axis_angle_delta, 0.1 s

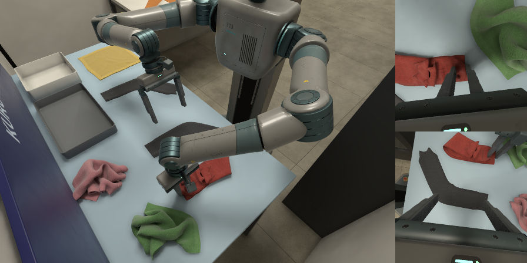R 517 -46 150, 5 34 -94, 99 -16 0, 125. L 678 163 16, -7 1 -100, 98 -16 -7, 27. Base. Camera 897 411 765, -48 -40 -79, -64 77 0

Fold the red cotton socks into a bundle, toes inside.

right position: 0.0 0.0 0.0; rotation: -0.89 0.45 0.06 0.1
left position: -0.4 0.1 -0.3; gripper: 2.0
base: 0.0 0.0 0.0
